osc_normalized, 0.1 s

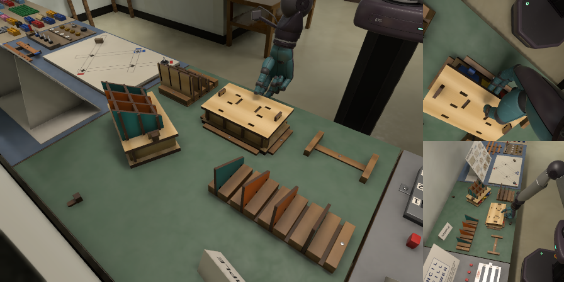R 522 -196 857, 82 0 -57, -57 0 -82, 28, tips 15 27 124, 24 69 126, 7 70 125, -10 40 65, -21 39 59. Base. Camera 1086 105 1277, -55 -47 -69, -63 77 -2

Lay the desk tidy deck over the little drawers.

[-0.018, 0.003, 0.002, 0.000, 0.000, 0.000, 0.44, 0.000, 0.000, 0.000, 0.000, 0.000, 0.000, 0.000, 0.000, 0.000, 0.000, 0.000, 0.000, 0.000, 0.000, 0.000, 0.000, 0.000, 0.000]
